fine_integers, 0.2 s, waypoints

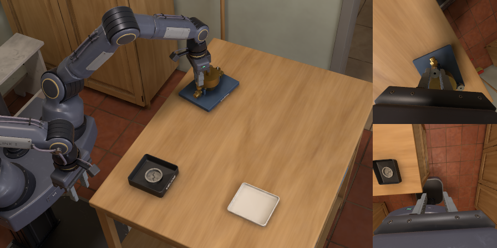R 364 -129 238, 0 0 -100, 0 -100 0, 40. L 395 526 101, 0 0 -100, -75 67 0, 24. Base. Camera 1070 -698 1408, -35 57 -74, 89 46 -6
36417,-12883,23824,-31402,-13,-51,4001,39521,52642,10064,-12836,28671,-73,2407,0,0,0

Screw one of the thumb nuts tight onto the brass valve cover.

36415,-12893,23828,-31404,-13,-49,4001,39529,52630,9983,-5388,30969,-76,0,-1,0,3
